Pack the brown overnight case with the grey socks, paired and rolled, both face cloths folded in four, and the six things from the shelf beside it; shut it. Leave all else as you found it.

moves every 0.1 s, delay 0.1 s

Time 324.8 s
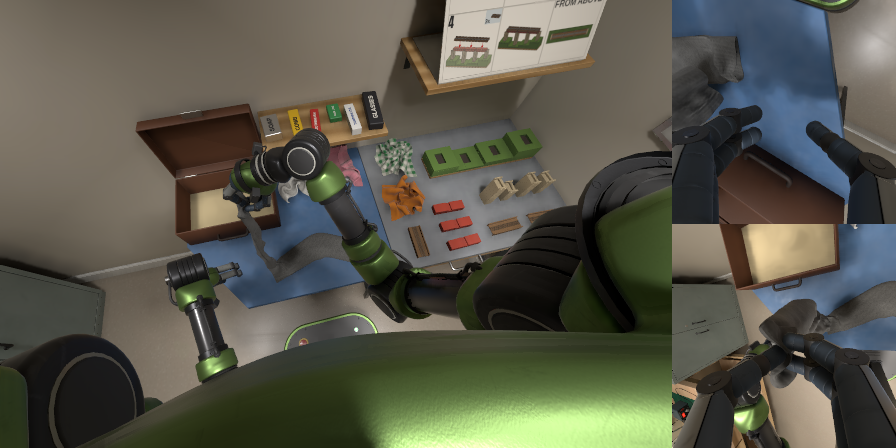C566 R448646327457590502590542514000t500494642i512507644m488506644e535655279 L418718303528590534417540461042t500530645i512471647m488471646e455656213

R487513489500499501500 L496500497
R491510492500499501500 L496499498
R495506495
hold
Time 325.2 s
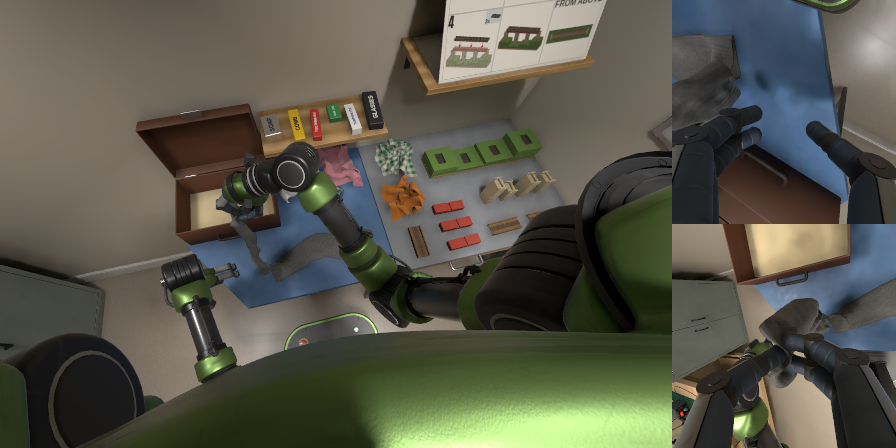C566 R443651324457590502589542515000t500494642i512507644m488506644e535656277 L416718302529590534417541461042t500530645i512471647m488471646e456656215

L501500499
L501500499501500500500
hold
hold
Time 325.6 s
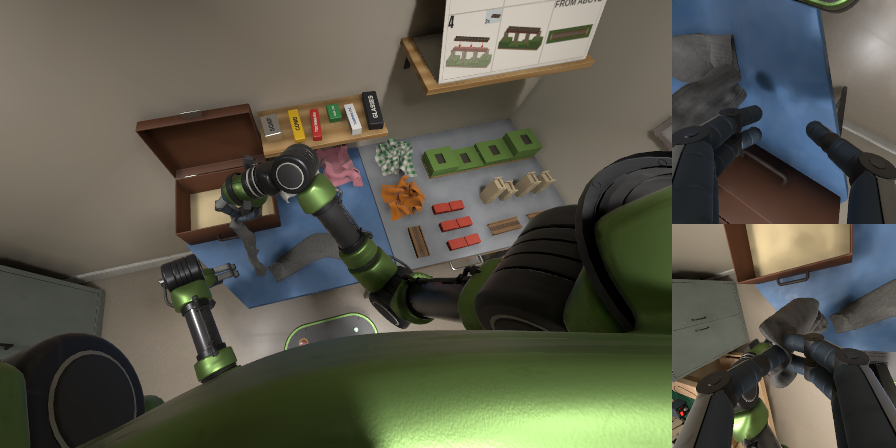C566 R443651324456590502589543515000t500494642i512507644m488506644e536656277 L416718302529590534417541461042t500530645i512471647m488471646e456656215

hold
hold
hold
hold
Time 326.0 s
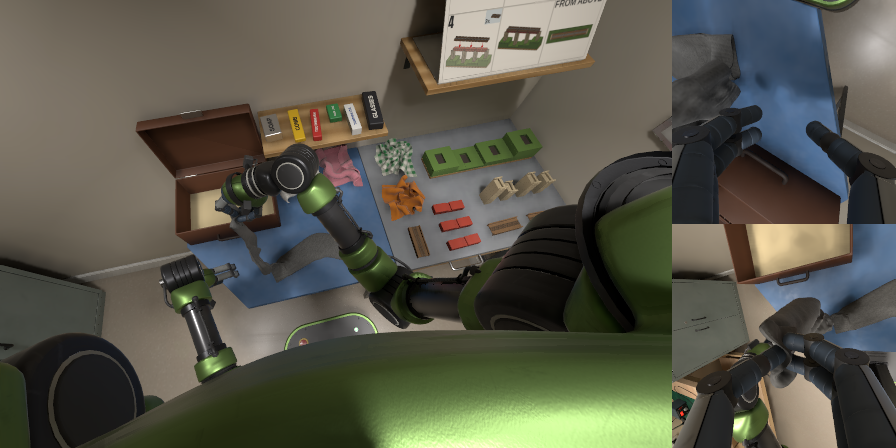C566 R443651324456590502589543515000t500494642i512507644m488506644e536656277 L416718302529589534417541462042t500530645i512471647m488471646e456656214

hold
hold
R504503499
R507507500
